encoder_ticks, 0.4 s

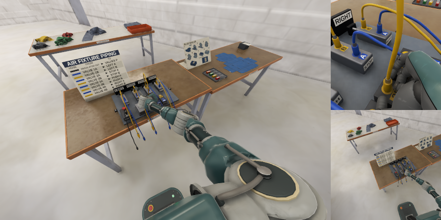R joints 52 11 -59 43 -3 -59 130, 772 -156 910, 55 16 -82, 33 -94 3, 19, tips 18 24 107, 17 71 107, 7 43 74, -10 39 70, -21 40 61. Torso joints 846. Base. Head -23 50. Camera 125 -31 1562, 58 -25 -77, -39 -92 0
2641,2176,1376,2533,2017,1382,3529,19,18,24,107,17,71,107,7,43,74,-10,39,70,-21,40,61,846,0,0,2048,1788,2622

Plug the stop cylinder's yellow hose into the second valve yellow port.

2615,2213,1380,2609,2014,1354,3536,22,17,21,107,16,72,107,7,43,75,-10,41,69,-22,40,63,846,0,0,2047,1789,2620
